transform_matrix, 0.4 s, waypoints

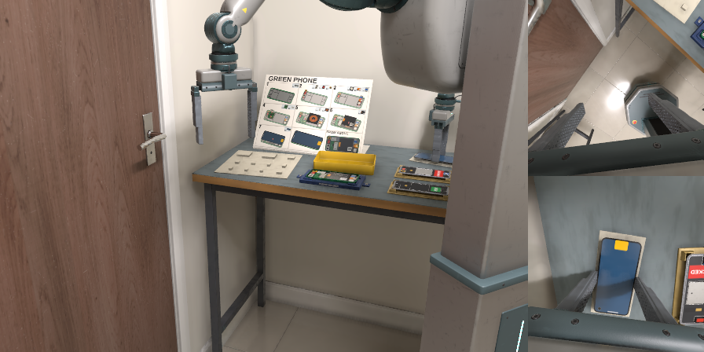R 573 -515 24, 0 0 -100, -54 84 0, 75. L 464 318 218, 0 0 -100, 0 -100 0, 128. Base. Camera -648 723 534, 86 -39 -34, -42 -91 0
right matrix: -0.841 -0.542 -0.002 0.573 -0.542 0.841 -0.001 -0.515 0.002 0.000 -1.000 0.024; gripper: 0.075
left matrix: 1.000 0.000 -0.003 0.464 0.000 -1.000 0.001 0.318 -0.003 -0.001 -1.000 0.218; gripper: 0.128
base: 0.000 0.000 0.000

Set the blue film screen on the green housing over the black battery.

right matrix: -0.828 -0.560 -0.001 0.572 -0.560 0.828 -0.001 -0.454 0.001 0.000 -1.000 0.068; gripper: 0.072
left matrix: 1.000 0.000 -0.002 0.464 0.000 -1.000 0.001 0.318 -0.002 -0.001 -1.000 0.218
